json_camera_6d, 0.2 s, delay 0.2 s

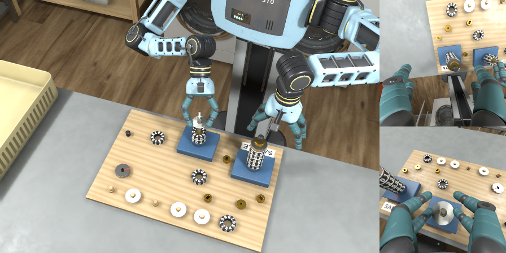R 30 -14 1192, 0 98 22, -100 0 0, 38, tips 19 -27 131, 19 27 131, -19 28 131, -19 -27 131. L 228 11 1044, 0 59 81, -90 -36 26, 112, tips 19 66 131, 19 -66 131, -19 -66 131, -19 66 131. Camera 1111, 0 -59 -81
{"right": {"position": [0.030, -0.014, 1.192], "rotation": [0.001, 0.221, -0.975, -1.000, -0.004, -0.002], "gripper": 0.038, "thumb": [0.019, -0.027, 0.131], "index": [0.019, 0.027, 0.131], "middle": [-0.019, 0.028, 0.131], "ring": [-0.019, -0.027, 0.131]}, "left": {"position": [0.228, 0.011, 1.044], "rotation": [-0.443, 0.724, -0.529, -0.897, -0.359, 0.259], "gripper": 0.112, "thumb": [0.019, 0.066, 0.131], "index": [0.019, -0.066, 0.131], "middle": [-0.019, -0.066, 0.131], "ring": [-0.019, 0.066, 0.131]}}

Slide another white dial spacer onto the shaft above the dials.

{"right": {"position": [0.030, 0.011, 1.227], "rotation": [0.001, 0.221, -0.975, -1.000, -0.004, -0.002], "gripper": 0.038, "thumb": [0.019, -0.027, 0.131], "index": [0.019, 0.027, 0.130], "middle": [-0.019, 0.020, 0.130], "ring": [-0.019, -0.020, 0.129]}, "left": {"position": [0.227, 0.011, 1.044], "rotation": [-0.443, 0.724, -0.529, -0.897, -0.359, 0.259], "gripper": 0.112, "thumb": [0.019, 0.066, 0.131], "index": [0.019, -0.066, 0.131], "middle": [-0.019, -0.066, 0.131], "ring": [-0.019, 0.066, 0.131]}}
